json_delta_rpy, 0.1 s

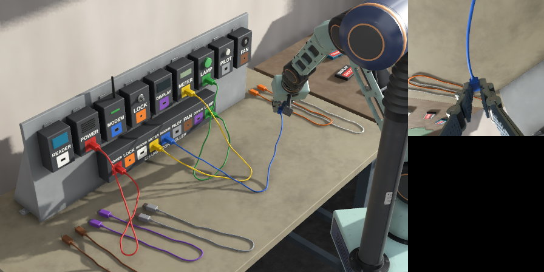R 612 183 111, 59 1 -81, -1 100 0, 15. Base. Camera -1042 616 1209, 81 -9 -58, -12 -99 0

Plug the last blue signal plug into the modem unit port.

{"arm": {"position": {"x": -17.3, "y": 1.2, "z": 15.3}, "rotation": {"roll": 0.1, "pitch": 0.0, "yaw": 0.9}, "grip": 0.00}}
